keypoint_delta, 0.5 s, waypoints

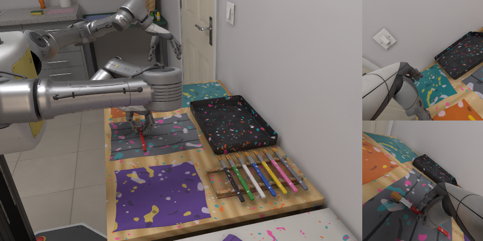R -175 601 999, -1 100 0, 97 1 23, 8, tips 17 40 133, 24 63 135, 7 64 135, -11 62 131. L -88 420 1285, 0 100 0, -97 0 -22, 104, tips 9 10 133, 25 -112 135, 7 -113 135, -11 -113 131. Base. Camera 1427, -2 49 87, 100 4 0

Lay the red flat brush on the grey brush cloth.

R500510500509500503493500500t500509497i499494498m500497499r500500500 L500500500500500500500500500 B500500500
